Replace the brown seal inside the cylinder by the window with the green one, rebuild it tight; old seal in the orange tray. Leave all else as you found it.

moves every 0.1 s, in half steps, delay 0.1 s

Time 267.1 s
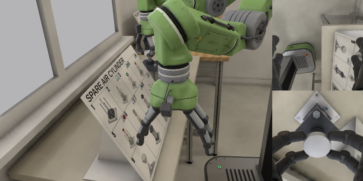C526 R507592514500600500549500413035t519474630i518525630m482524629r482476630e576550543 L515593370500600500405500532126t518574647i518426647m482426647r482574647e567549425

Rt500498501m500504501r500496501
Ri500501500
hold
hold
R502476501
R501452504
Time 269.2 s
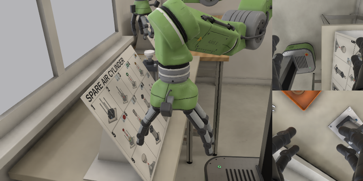C526 R502579552500600500549500413072t519456647i518544647m482544646r482456647e575541557 L515593370500600500405500532126t518574647i518426647m482426647r482574647e567549425

hold
hold
hold
hold
hold
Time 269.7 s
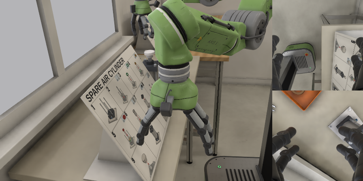C526 R502579552500600500549500413072t519456647i518544647m482544646r482456647e575541557 L515593370500600500405500532126t518574647i518426647m482426647r482574647e567549425

hold
hold
hold
hold
hold
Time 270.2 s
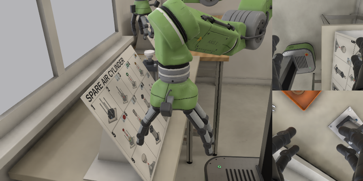C526 R502579552500600500549500413072t519456647i518544647m482544646r482456647e575541557 L515593370500600500405500532126t518574647i518426647m482426647r482574647e567549425

done
